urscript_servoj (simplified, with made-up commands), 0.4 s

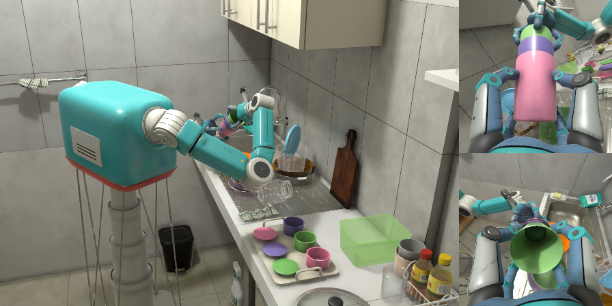R joints 34 46 -7 115 94 -75 109, 452 -175 327, 25 83 -49, 59 -53 -60, 62, tips 0 -36 122, 38 0 123, 0 39 123, -38 0 123. L joints 27 -8 -12 82 -88 58 -152, 475 -92 254, 15 -97 21, -97 -9 24, 64, tips 0 40 122, 40 0 123, 0 -38 123, -38 0 123. Torso joints 497. Base. Camera -841 -1371 921, 66 64 -39, 69 -72 0
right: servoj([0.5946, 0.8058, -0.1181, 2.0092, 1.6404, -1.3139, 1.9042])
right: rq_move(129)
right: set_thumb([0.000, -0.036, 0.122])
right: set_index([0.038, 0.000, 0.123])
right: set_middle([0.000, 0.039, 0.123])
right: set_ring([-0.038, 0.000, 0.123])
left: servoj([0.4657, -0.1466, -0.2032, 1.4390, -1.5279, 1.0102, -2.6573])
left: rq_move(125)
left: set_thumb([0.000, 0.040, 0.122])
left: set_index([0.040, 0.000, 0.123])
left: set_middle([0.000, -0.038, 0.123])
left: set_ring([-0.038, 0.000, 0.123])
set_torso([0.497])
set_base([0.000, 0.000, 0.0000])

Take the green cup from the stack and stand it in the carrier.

right: servoj([0.6088, 0.8147, -0.0975, 1.9886, 1.6854, -1.3426, 1.7636])
right: rq_move(158)
right: set_thumb([0.000, -0.009, 0.111])
right: set_index([-0.002, 0.003, 0.104])
right: set_middle([0.000, -0.004, 0.102])
right: set_ring([0.003, 0.003, 0.103])
left: servoj([0.4529, -0.1245, -0.2000, 1.4462, -1.5500, 1.0049, -2.6382])
left: rq_move(155)
left: set_thumb([0.000, 0.011, 0.112])
left: set_index([-0.002, 0.000, 0.103])
left: set_middle([0.001, 0.003, 0.103])
left: set_ring([0.003, 0.000, 0.103])
